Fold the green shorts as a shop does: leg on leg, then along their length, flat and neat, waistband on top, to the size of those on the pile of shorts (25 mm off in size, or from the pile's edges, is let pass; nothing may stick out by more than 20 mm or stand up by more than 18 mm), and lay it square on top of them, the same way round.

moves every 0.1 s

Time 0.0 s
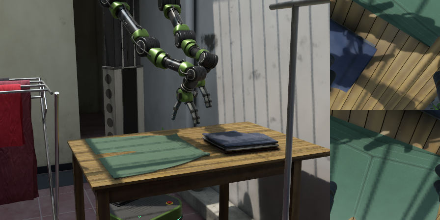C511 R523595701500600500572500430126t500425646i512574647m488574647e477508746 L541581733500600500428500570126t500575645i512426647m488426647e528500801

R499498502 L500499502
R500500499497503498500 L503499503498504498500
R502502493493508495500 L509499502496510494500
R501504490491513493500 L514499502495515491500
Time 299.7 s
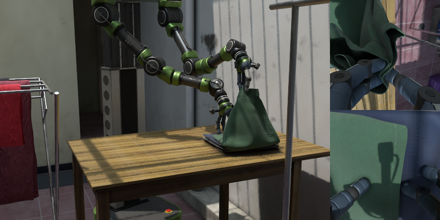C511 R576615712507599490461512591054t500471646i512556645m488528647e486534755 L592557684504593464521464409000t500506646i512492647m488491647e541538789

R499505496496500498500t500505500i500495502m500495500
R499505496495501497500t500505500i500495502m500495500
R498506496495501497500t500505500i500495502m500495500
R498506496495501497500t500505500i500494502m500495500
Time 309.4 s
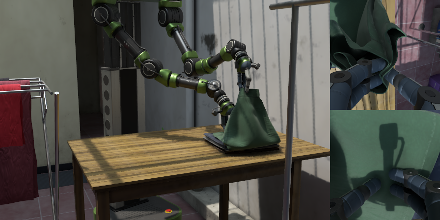C511 R581613709521597491454518587011t500486645i512515647m488513646e482537754 L592557684504593464521464409000t500506646i512492647m488491647e541539789

R496492501i500508503
R495489500
R494487499i500502501
R492488499500500499500i500494498
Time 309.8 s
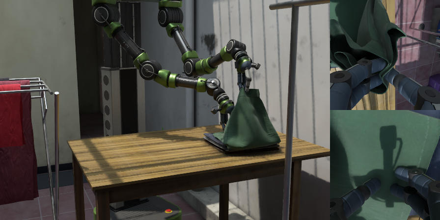C511 R581610709521597491454518587014t500486645i512522649m488513646e480539754 L592557684504593464521464409000t500506646i512492647m488491647e541539789

R489492498i500492497
R486495497501500500500
R483496496501501501500i500496499
R479498495
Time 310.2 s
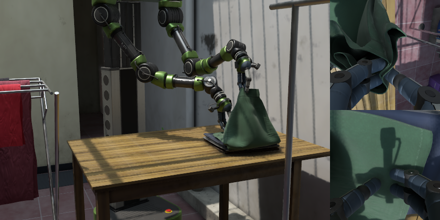C511 R577608708521597492455517587011t500486645i512514647m488513646e475543755 L592557684504593464521464409000t500506646i512492647m488491647e541539789

R476498494501502501500
R473499492502503502500
R473498492503503502500
R474499492502503502500
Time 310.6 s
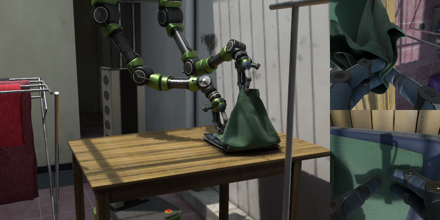C511 R568608706519598493457515589010t500486645i512513647m488513646e469547755 L592557684504593464521464409000t500506646i512492647m488491647e541539789

R477499494502502502500
R482499495501502502500
R487499497
hold
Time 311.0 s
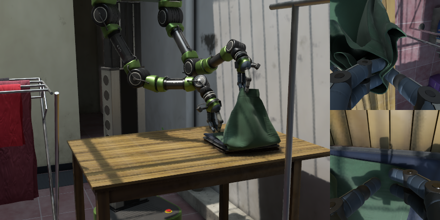C511 R562608704517598495459512590010t500486645i512513647m488513646e464549755 L592557684504593464521464409000t500506646i512492647m488491647e541539789

hold
R498500500
hold
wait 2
R498499498500500498500
